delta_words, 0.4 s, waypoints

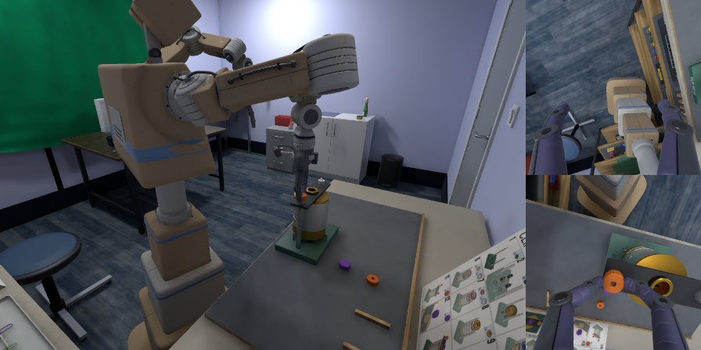R 114 357 707, 0 100 0, 36 0 93, 25, tips 0 -21 146, 0 21 146. L -85 237 1196, 0 100 0, 59 0 -81, 126, tips 0 75 146, 0 -74 147. Base. Camera 590, 0 38 92, 100 0 0

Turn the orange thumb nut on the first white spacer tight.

R right 10 up 20 ccw 3 open 8t500495500i500505501 L away 1 B500500500
